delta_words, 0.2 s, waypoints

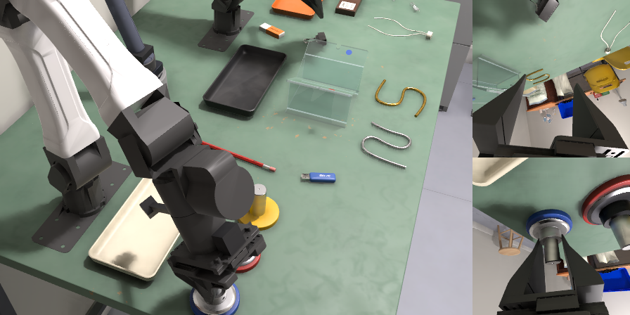R -22 625 397, 39 87 -30, 61 1 79, 31. L 212 537 1036, 55 79 -27, 78 -37 50, 75. Camera 657, 1 69 72, 100 -1 0

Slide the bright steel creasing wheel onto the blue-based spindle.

R down 1 tipaway 0 open 13 L right 0
